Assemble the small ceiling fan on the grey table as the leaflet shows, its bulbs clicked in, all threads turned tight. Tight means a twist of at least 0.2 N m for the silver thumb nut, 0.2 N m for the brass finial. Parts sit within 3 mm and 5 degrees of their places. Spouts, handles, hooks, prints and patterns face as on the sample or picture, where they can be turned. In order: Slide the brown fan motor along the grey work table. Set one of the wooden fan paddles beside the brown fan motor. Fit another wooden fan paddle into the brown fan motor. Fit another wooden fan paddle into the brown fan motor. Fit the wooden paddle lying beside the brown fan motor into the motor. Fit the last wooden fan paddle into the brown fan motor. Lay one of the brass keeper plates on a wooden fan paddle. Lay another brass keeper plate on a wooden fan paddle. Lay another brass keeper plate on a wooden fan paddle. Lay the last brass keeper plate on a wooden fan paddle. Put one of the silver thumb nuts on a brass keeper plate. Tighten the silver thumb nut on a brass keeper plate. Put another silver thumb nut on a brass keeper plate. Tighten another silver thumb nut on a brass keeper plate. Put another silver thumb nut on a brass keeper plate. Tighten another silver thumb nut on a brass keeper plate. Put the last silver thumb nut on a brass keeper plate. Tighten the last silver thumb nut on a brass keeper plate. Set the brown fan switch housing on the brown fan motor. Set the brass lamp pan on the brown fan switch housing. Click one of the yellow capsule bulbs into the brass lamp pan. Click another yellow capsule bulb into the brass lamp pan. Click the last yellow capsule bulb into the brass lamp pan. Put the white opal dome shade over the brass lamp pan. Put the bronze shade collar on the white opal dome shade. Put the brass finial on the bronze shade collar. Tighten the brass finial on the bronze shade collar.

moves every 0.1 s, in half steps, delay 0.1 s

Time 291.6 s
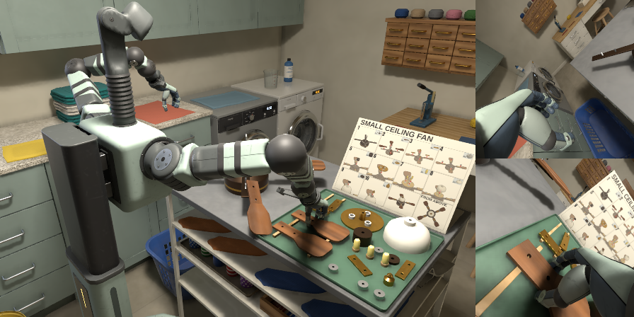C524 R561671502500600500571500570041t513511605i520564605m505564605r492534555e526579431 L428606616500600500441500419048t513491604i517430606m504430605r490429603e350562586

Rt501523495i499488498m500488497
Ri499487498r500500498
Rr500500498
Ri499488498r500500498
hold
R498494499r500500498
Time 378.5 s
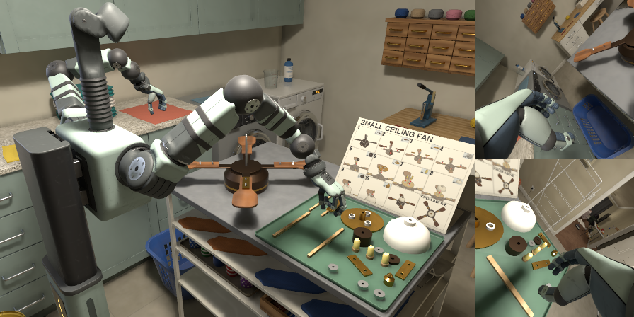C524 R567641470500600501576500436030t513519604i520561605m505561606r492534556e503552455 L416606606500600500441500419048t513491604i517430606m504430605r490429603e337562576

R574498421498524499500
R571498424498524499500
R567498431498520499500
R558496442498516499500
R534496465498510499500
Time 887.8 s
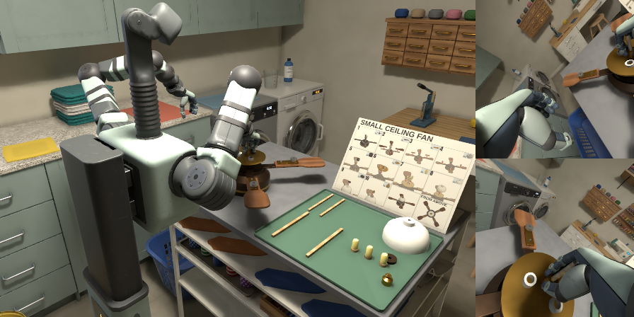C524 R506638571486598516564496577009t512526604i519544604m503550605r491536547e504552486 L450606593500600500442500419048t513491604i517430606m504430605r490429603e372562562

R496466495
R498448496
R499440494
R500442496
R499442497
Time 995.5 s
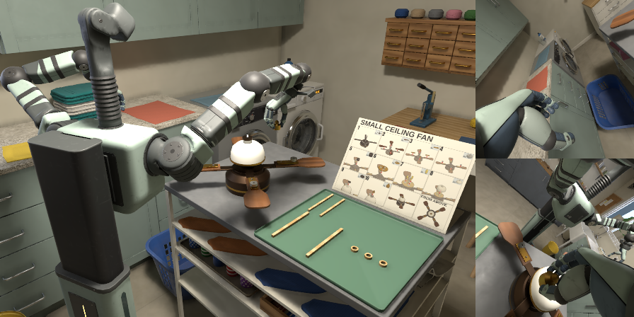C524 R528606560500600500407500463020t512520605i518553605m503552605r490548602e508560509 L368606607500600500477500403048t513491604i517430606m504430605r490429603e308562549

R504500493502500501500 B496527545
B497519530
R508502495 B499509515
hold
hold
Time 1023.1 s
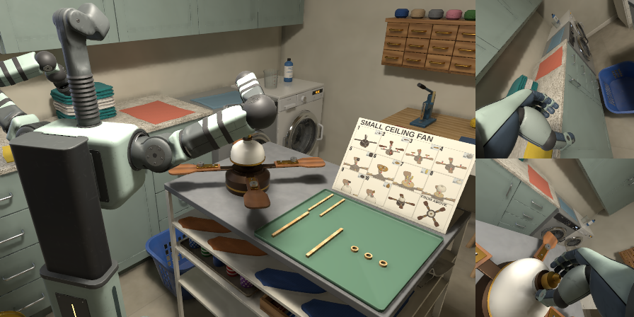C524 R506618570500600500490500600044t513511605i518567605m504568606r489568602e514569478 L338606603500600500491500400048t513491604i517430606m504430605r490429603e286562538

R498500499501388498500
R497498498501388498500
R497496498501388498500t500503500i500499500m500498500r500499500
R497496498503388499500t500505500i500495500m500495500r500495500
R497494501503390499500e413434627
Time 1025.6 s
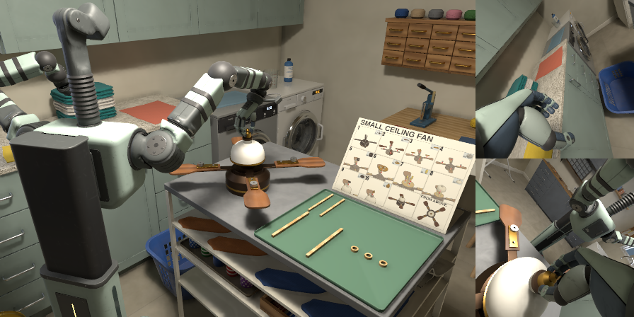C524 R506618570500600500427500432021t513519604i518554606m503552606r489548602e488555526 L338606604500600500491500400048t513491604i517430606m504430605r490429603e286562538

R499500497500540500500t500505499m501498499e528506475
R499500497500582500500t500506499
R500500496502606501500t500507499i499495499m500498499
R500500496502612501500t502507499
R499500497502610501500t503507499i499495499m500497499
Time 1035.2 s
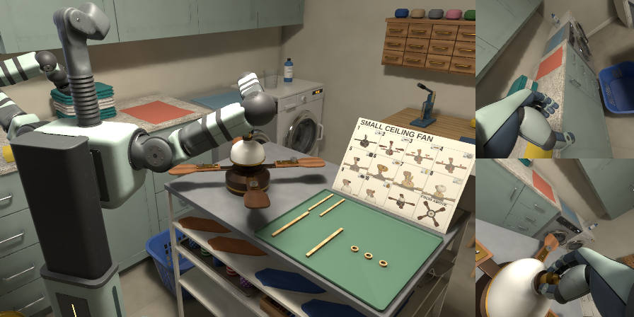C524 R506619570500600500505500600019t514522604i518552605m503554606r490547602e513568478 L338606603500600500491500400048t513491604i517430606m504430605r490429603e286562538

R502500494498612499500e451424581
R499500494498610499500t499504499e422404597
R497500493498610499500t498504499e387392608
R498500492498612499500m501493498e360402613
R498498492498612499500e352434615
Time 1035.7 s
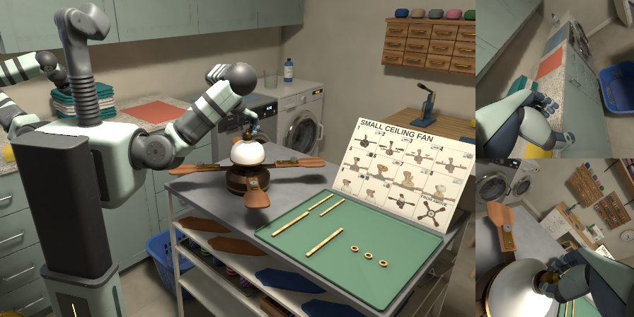C524 R507619571500600500587500550019t515522604i518553605m503554606r490547602e498549498 L338606604500600500491500400048t513491604i517430606m504430605r490429603e286562538

R498498492499612502500t497504499e356470615
R498498492499612502500e368502615
R495496492500594500500e396522597
R493496496500552500500e442522558
R493496496500516500500
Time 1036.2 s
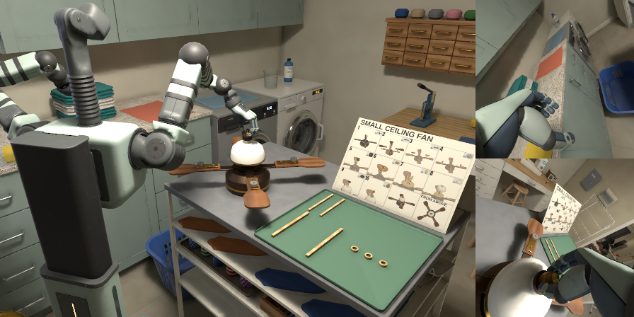C524 R508619570500600500590500456020t515521604i518553605m503553606r490547602e465542525 L338606604500600500491500400048t513491604i517430606m504430605r490429603e286562538

R494496494499502502500
hold
hold
Rt498503499i500497499m500497498
Rt500501500i500499500m500499500
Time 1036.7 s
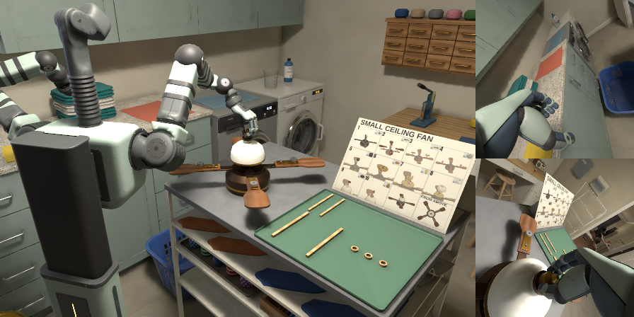C524 R508619570500600500586500449020t514521605i518553605m503553606r490547602e463543527 L338606604500600500491500400048t513491604i517430606m504430605r490429603e286562537

Rt500499500i500501500m500501500r500501500
hold
Rt500499500i500500499m500501500r500502500
Rt500499500i500500499m500501500r500502500
Rt500496500i499502500m500504500r500505500
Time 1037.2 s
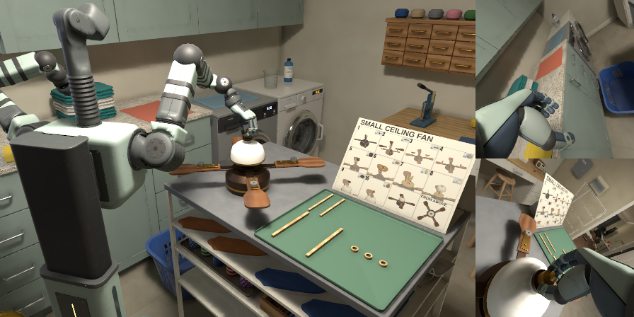C524 R507619570500600500586500449024t515519605i519556606m503555606r490548602e463543527 L338606603500600500491500400048t513491604i517430606m504430605r490429603e286562538

Rt499495500i499506500m500509499r500510500
Rt499497500i499507500m500508499r500511500
Rt499500500m500504499r500510500
Rt499501500i500501500
Rm500499500
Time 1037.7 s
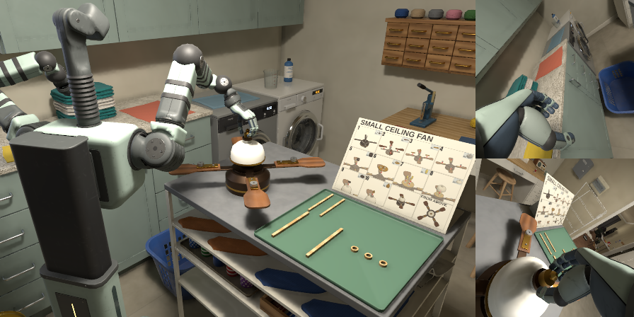C524 R507619570500600500586500450036t514515605i518563605m503563605r489560602e462543527 L338606604500600500491500400048t513491604i517430606m504430605r490429603e286562538

R502500497500484500500t499498500i500501500m500502500r500503500
R502498497500442500500t499495500i500505500m500505500r500506500
R500498496500406500500
R499498494500392500500
R498500496502392501500r500501500
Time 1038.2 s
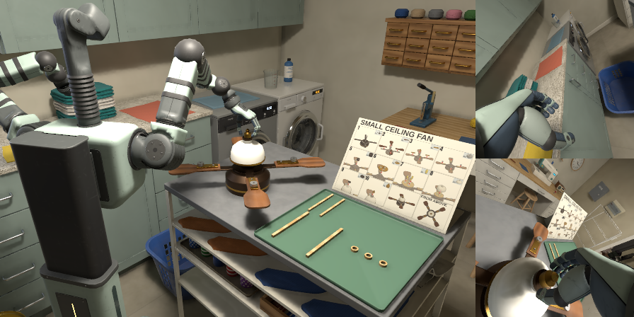C524 R507619570500600499599500485042t513512605i518567606m503567605r489567602e466537517 L338607604500600500491500400048t513491604i517430606m504430605r490429603e286562538

R498500499502390501500
R501500498500400500500
R501502498500420500500e599534418
R501502498500440500500e631572431
R501502498500448500500e631594443
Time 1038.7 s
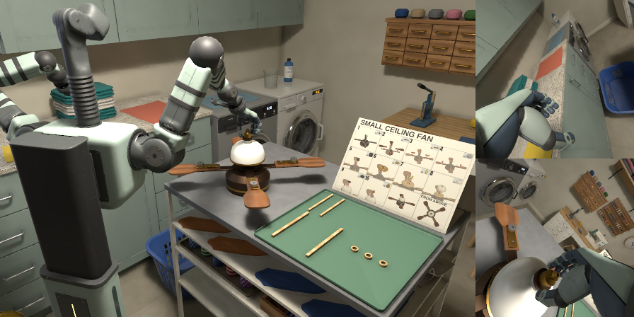C524 R506619570500600500573500568044t512511605i518568605m503568605r489568602e483536492 L338606603500600500491500400048t513491604i517430606m504430605r490429603e286562538

R502502497500448500500e603596454
R499502497500430500500e590608455
R497500498500410500500e580620463
R498500496500396500500e562612485
R500502496500390500500e539580510
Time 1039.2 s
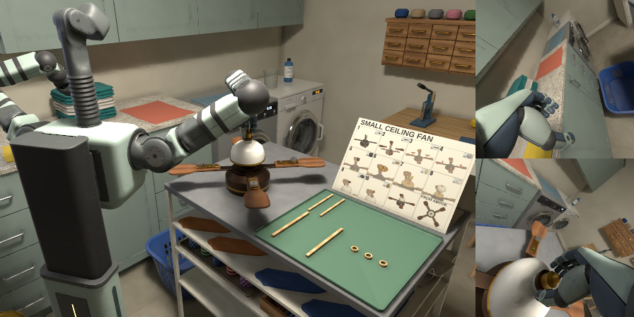C524 R506619570500600500522500598044t512511605i518568605m503568605r489568602e511563479 L338606603500600500491500400048t513491604i517430606m504430605r490429603e286562538

R501500498500388500500e516538534
R500500500501388498500
R498498499501390498500
R497496498501388498500t500502500i500499500m500499500r500499500
R495496497501388498500t500505500i500496500m500496500r500495500
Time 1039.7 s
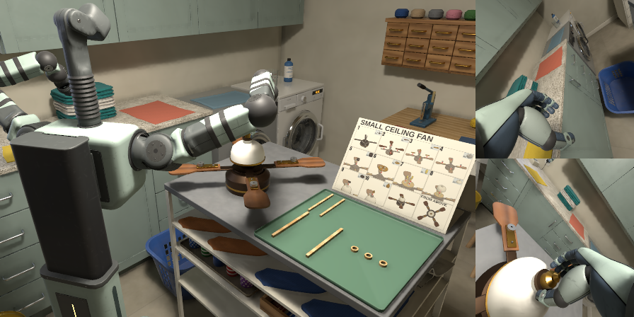C524 R507619570500600499430500571044t512511605i518568605m503568605r489568602e514569489 L338606604500600500491500400048t513491604i517430606m504430605r490429603e286562538

R497496498503390499500t500505500i500495500m500495500e415434626
R498494499502390501500t500501500i500498500m500498500r500496500e412452613
R498494496500388500500t500505499i500497500m500499500e423474596
R498496492498390499500t500500499i500499500e440496576
R500498493500390500500t500502500i500498500m500499500e453508563
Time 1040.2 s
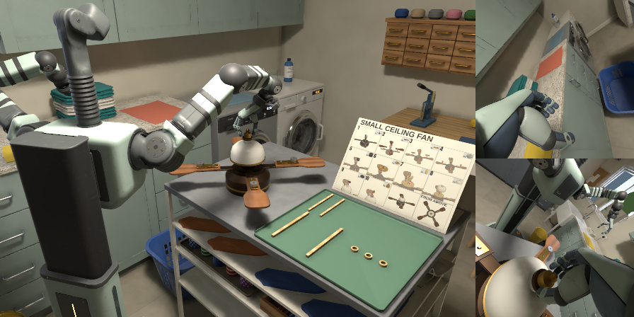C524 R506619571500600500402500479036t512515605i518564606m503564605r489563602e494555517 L338606604500600500491500400048t513491604i517430606m504430605r490429603e286562538

R502498494500424500500t500505499i500496499m500497499
R499498497500468500500t501508499i500495499
Rt500499500i500501500m500499500
Ri500501501r500499500
Ri500498501m500497501r500496500
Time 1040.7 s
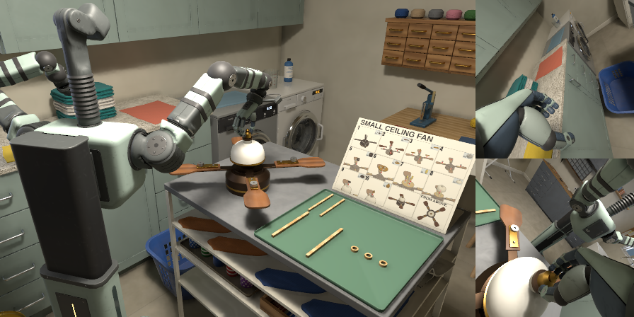C524 R506619570500600500427500431029t513519604i518559605m503561604r489563602e487555526 L338606604500600500491500400048t513491604i517430606m504430605r490429603e286562538

Ri500495500m500496500r500495500
Ri500494499m500495500r500495500
Ri500493499m500495500r500495500
Ri500495500m500495500r500495500
Ri500501500m500495500r500495500
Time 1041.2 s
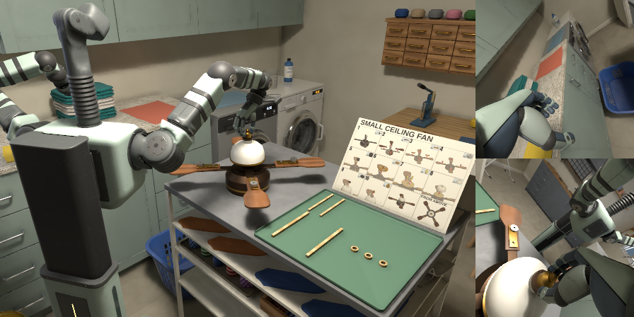C524 R506619570500600500427500432027t513516604i518555605m503557605r489557602e487555526 L338606604500600500491500400048t513491604i517430606m504430605r490429603e286562538

Rm500495500r500495500
Rm500495500r500495500
Rm500495500r500495500
Rt500503500i500499500m500500499r500497500
Rt500508499i500497499m500499498r500499500
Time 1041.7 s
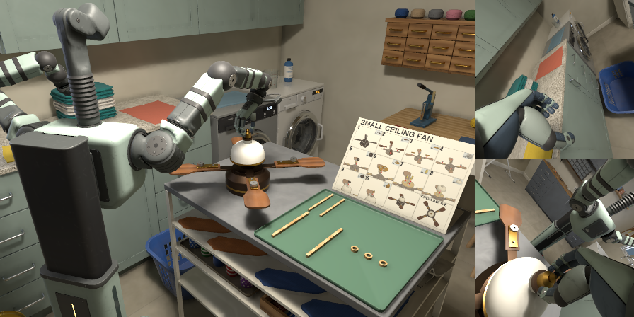C524 R506619570500600500427500432025t513516604i518556605m503551606r489549602e487555526 L338606604500600500491500400048t513491604i517430606m504430605r490429603e286562538

R502500497500502500500m500499499
R501500498500536500500t500505500i500498500
R499500497500580500500i500498500
R499500494502604501500
R500500493502610501500t502507499i500495499m500496499r500498500
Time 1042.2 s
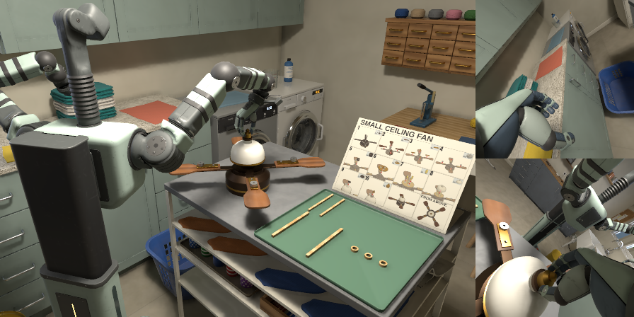C524 R506619571500600500411500453021t511519604i518555605m503551605r489548602e491555521 L338606604500600500491500400048t513491604i517430606m504430605r490429603e286562538

R500500496502612501500t503508498i500495499
R499500497499612502500t504509498
R498500496499612502500t504509498m501495498
R499500494500610500500
R497500493500610500500
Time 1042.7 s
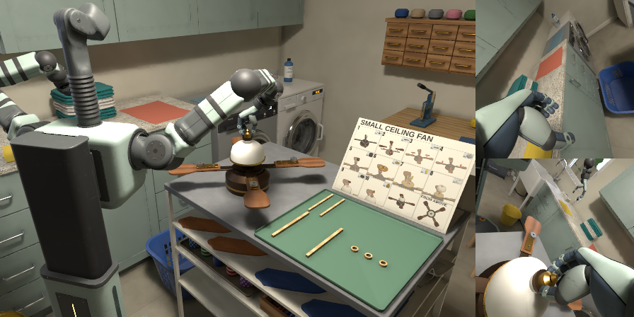C524 R506619571500600500413500550020t511520604i518553605m503551605r489547602e506557494 L338606604500600500491500400048t513491604i517430606m504430605r490429603e286562538

R494502494499612502500e527540427
R493502496499610502500e528550456
R493502496499610502500t505508499i499495499m500496499e523544486
R494502494498610499500e510520518
R493500493498612499500e492482547
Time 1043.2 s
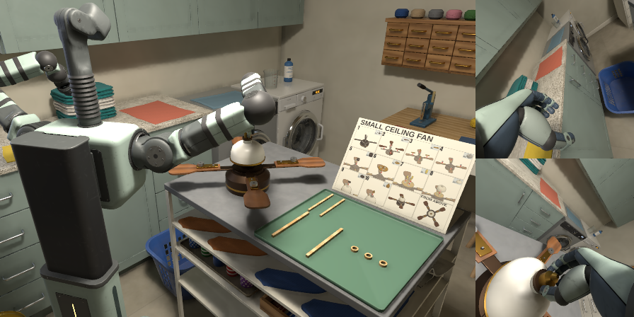C524 R507619571499600500495500600020t511520604i518554605m503552606r489546602e513567478 L339606603500600500491500400048t513491604i517430606m504430605r490429603e286562538

R492500495498612499500t505507499m501494498e465440570
R492500497498610499500e436408590
R492500497498610499500e400390605
R492500497500612500500e370394612
R494500498500612500500t501506499i500492498e353416617
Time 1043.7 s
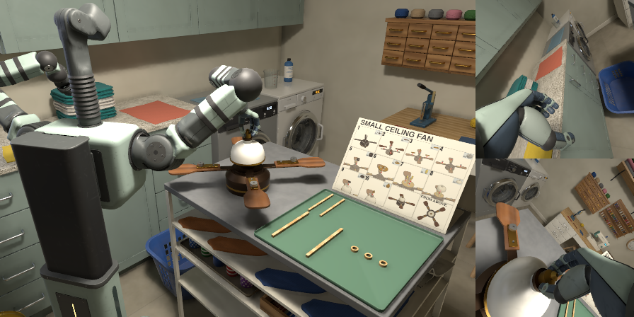C524 R508619570500600500581500558020t514522604i518555606m503552606r489546602e502552495 L339606603500600500491500400048t513491604i517430606m504430605r490429603e286562538

R494498498498612499500e353452617
R496498500498612499500e362488617
R497498501500608500500e379516608
R497496501503574499500
R496496502501532498500t500507498e464514534
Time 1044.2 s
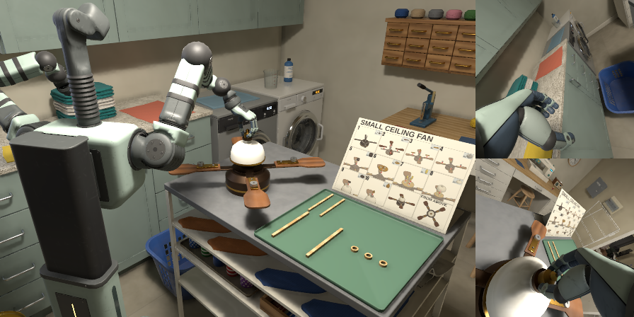C524 R507619570500600499593500462020t514521605i518554606m504551606r489546602e467541523 L338606604500600500491500400048t513491604i517430606m504430605r490429603e286562538

hold
hold
Rt501506499i499494498
Rt500502499i500498499m500498499
Rt500499500i500501500m500501500
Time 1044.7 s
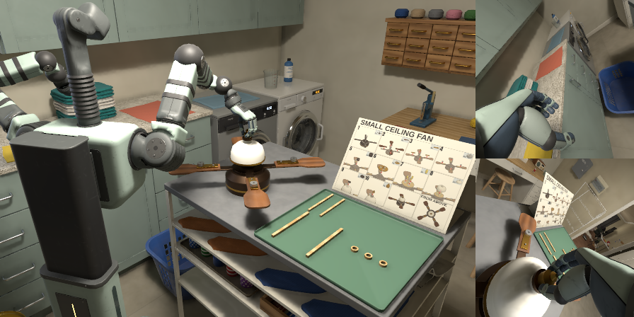C524 R507619570501600500586499449020t513521604i518554606m504552606r489546602e463543527 L338606603500600500491500400048t513491604i517430606m504430605r490429603e286562538

Rr500501500
Rt500499500i500501500m500501500r500502500
R498498499t500499500
Rt500497500i500501499m500501499r500503500
Rt500494500i500505499m500506499r500507500
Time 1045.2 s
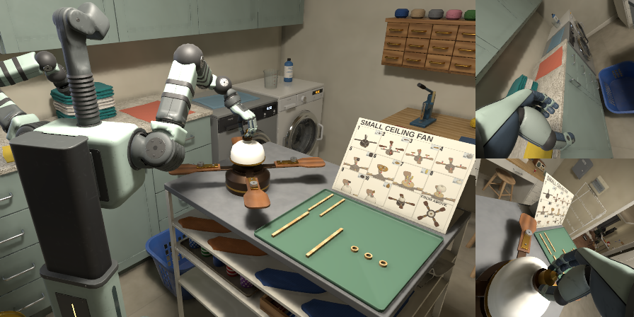C524 R507619570500600500586499449025t513519604i518558606m503555607r489548602e463543527 L338606603500600500491500400048t513491604i517430606m504430605r490429603e286562538

Rt500495500i499506499m500510498r500510500
Rt500498500m500510498r500511500
R500498496500496500500t500501500i499501500m500503499r500508500
R502500497500466500500t500499500i500502500m500502500r500508500
R504500498500426500500t500496500i500504500m500503501r500508500
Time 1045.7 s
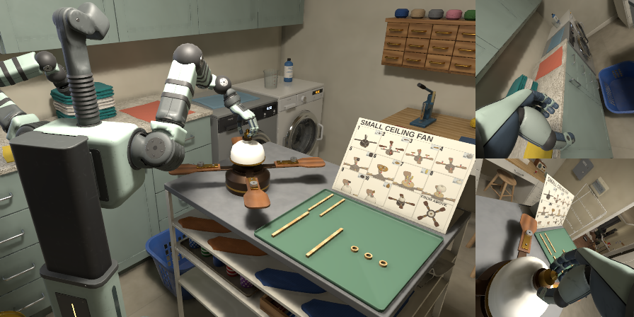C524 R507619570501600500588499453036t513515604i517563605m503564604r489561602e462543527 L338606604500600500491500400048t513491604i517430606m504430605r490429603e286562538

R502500497500402500500
R498500496502394501500
R499500497499394502500
R501500498500398500500
R501502498500416500500
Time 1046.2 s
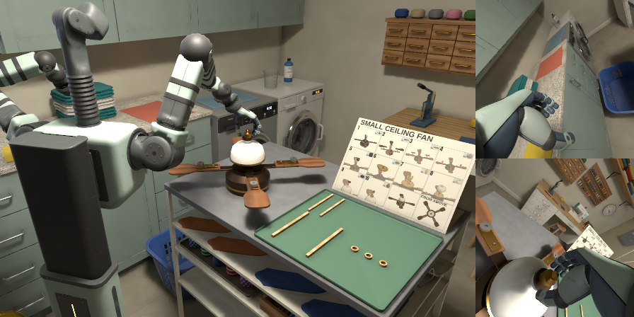C524 R506619570500600499592500539044t513512604i517567605m503568605r489568602e472534506 L338606603500600500491500400048t513491604i517430606m504430605r490429603e286562538

R499502497500440500500e556516441
R498500499500456500500e583540448
R498500499500460500500e609570448
R502500497500458500500e607582454
R502502497500444500500e601598453
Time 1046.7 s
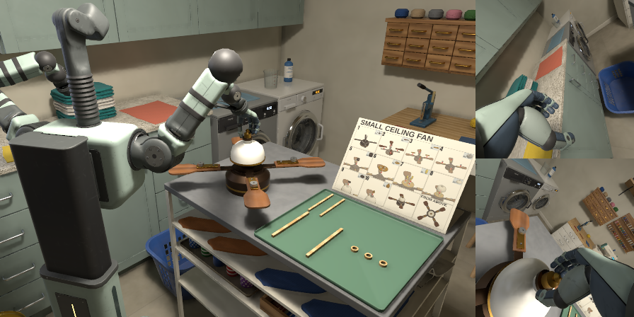C524 R506619571500600500561500579044t513511604i517567605m503568605r489568602e492542488 L338606604500600500491500400048t513491604i517430606m504430605r490429603e286562538

R499500497500426500500e593614454
R498502496499410502500e578620466
R498502496500400500500e557606489
R499502497500394500500t500504500i500497500m500497500r500497500e536576511
R501500498501394498500t500505500i500495500m500495500r500495500e513530532
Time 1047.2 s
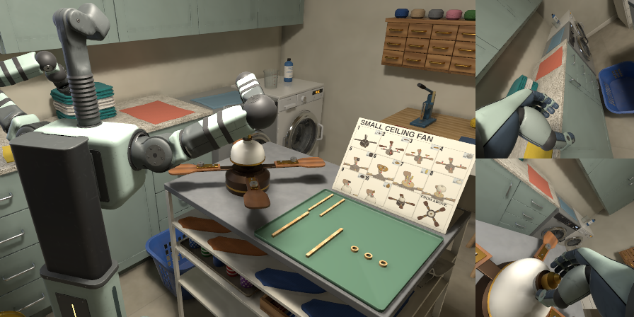C524 R506619570500600500491500600044t513511604i517567605m503568605r489568602e514569479 L338606603500600500491500400048t513491604i517430606m504430605r490429603e286562538

R499498497501394498500m500495500
R498496496501394498500t500503500i500499500m500499500
R497496498501394498500t499500500i500500501m500499500
R497498498501394498500t500501500i500499500m500499500
R498496499500414500500t500505499i500496499m500497499
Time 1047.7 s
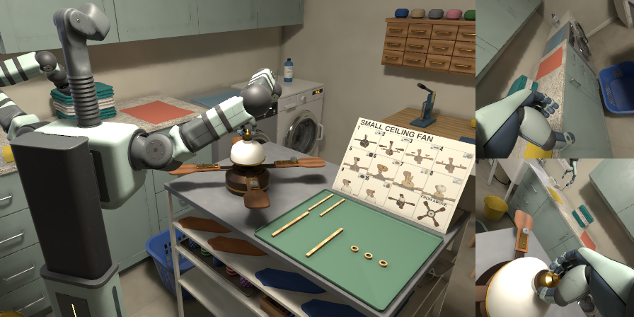C524 R506619570500600500413500550035t513516604i517564606m503563605r489563602e511565493 L338606603500600500491500400048t513491604i517430606m504430605r490429603e286562538

R499496497502454501500t500501500i500499500m500499500
R499496494502486501500
Rt500498500
R499498494t500499500i500497500m500497500r500497500
Ri500494500m500495500r500495500
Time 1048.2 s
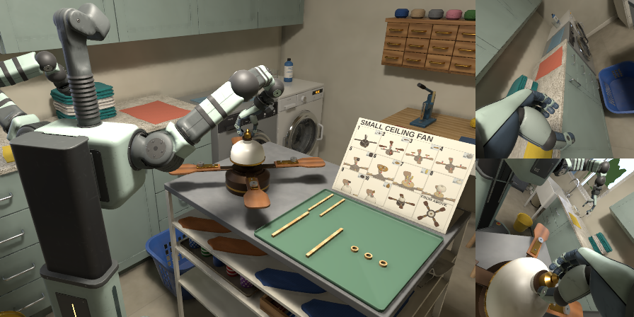C524 R506619570500600500402499522033t513517604i517562606m503562605r489563602e503558506 L338606603500600500491500400048t513491604i517430606m504430605r490429603e286562538

Rm500495500r500495500
Ri500494500m500495500r500495500
Ri500494500m500495500r500495500
Ri500494500m500495500r500495500
Ri500494500m500495500r500495500
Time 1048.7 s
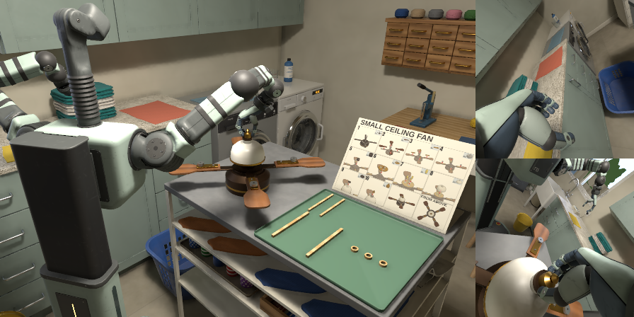C524 R506619570500600500402500522025t513516604i517554606m503554605r489555602e504559506 L338606604500600500491500400048t513491604i517430606m504430605r490429603e286562538

Rt500501500i500498499m500499500r500495500
Rt500505499i500496498m500499499r500494500
Rt500510499i500494498m500498499
Rt501512498i500493498m500497498
Ri500492498
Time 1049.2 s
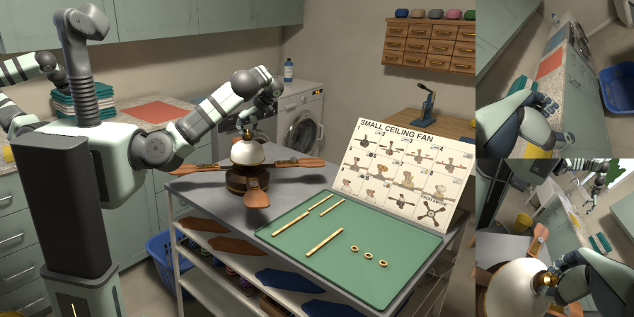C524 R506619570500600500402500522021t513519604i518552606m503553605r489548602e504559506 L338606604500600500491500400048t513491604i517430606m504430605r490429603e286562538

Rt501510498i499490497m500495498r500498500
hold
Rt500507499i499492498m501496499
hold
Ri500493498
R501500498500512500500t501512498i500490497m500495499
R501500498500540500500t502519495i499487495m500493498
R499500497500560500500t502522494i499486495
R499500497500566500500t503523493i499485494m500494497
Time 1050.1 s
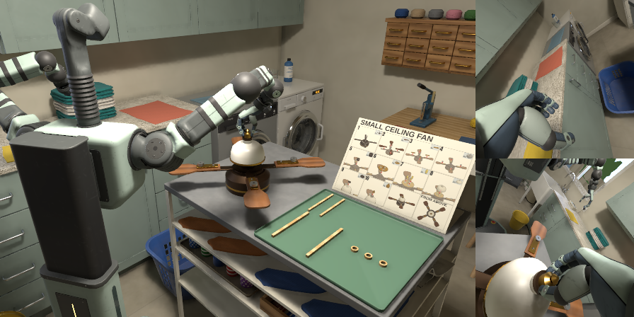C524 R506619570500600500406500534020t512519604i518551606m503551605r489546602e506561501 L338606604500600500491500400048t513491604i517430606m504430605r490429603e286562538

R498500499500568500500t505524492i499485494m500493497
R497500501500574500500t506525491i498483493m501492496
R498500499500564500500t507525491
R498500499500536500500
hold
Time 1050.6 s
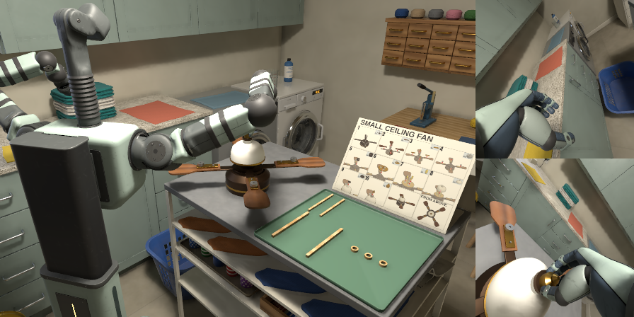C524 R506619570500600501442500582018t510521604i518551605m503552605r489546602e515571485 L338606603500600500491500400048t513491604i517430606m504430605r490429603e286562538

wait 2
Rt505515497i500491497m500495499
Rt500501500i500499500m500499500
Rt500499500i500501500m500501500r500501500
hold
Rt501500500i500501500m500501500r500502500
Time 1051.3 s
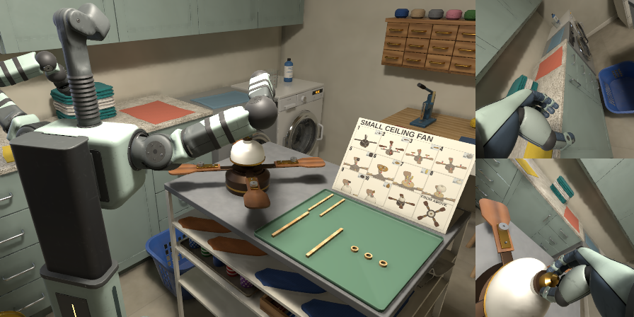C524 R506619571500600500446500584022t509518604i518552606m504552606r489546602e515572484 L338606604500600500491500400048t513491604i517430606m504430605r490429603e286562538

Rt501500500i500501500m500501500r500502500
Rt501496500i500505500m500505500r500505500
Rt502494499i499510499m500511499r500510500
Rt502495500m500509499r500513500
Rt502499501i500505500m500505500r500511500
Rt501503500r500507500
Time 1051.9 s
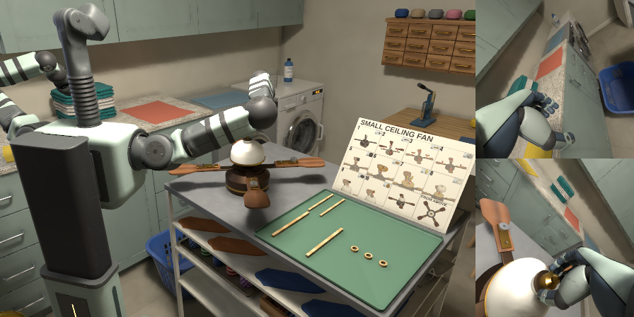C524 R506619571500600500446500584037t511513604i517562605m504562605r489558602e515572484 L338606603500600500491500400048t513491604i517430606m504430605r490429603e286562538

Rt501504500
R499498497500480500500
R500500496500438500500
R500500496500406500500
R500498496500392500500
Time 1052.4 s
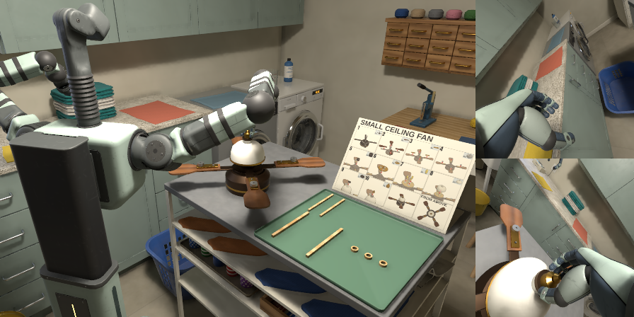C524 R506619570500600500424500565034t512517604i518562606m504563605r489563602e514569488 L338606603500600500491500400048t513491604i517430606m504430605r490429603e286562538

R499496497501410498500
R497494498503452499500
hold
hold
Rt500502501i500496500m500497500r500497500
